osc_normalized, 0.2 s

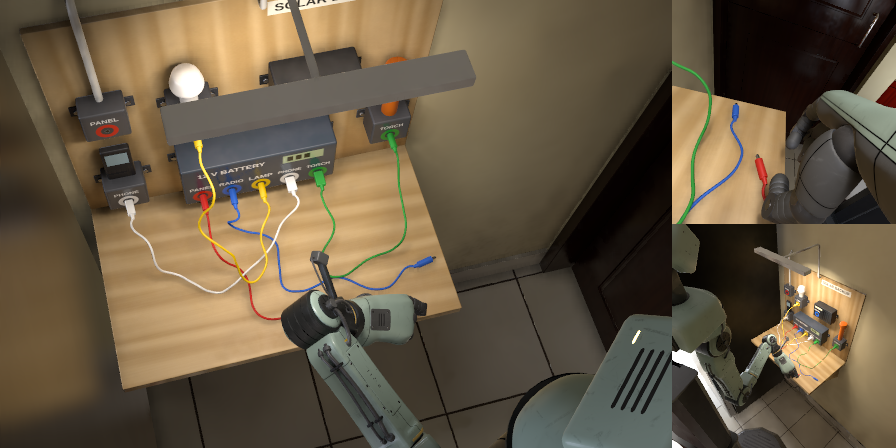R 429 -163 941, 21 -23 -95, -65 -76 4, 22, tips 22 28 128, 23 85 130, 8 52 89, -13 48 80. Base. Camera 134 317 2405, 29 -32 -90, -64 -76 7

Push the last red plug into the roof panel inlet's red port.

[0.000, 0.000, 0.000, 0.001, 0.000, -0.012, 0.62, 0.000, 0.000, 0.000, 0.000, 0.000, 0.000, 0.000, 0.000, 0.000, 0.000, 0.000, 0.000, 0.000, 0.000, 0.000]
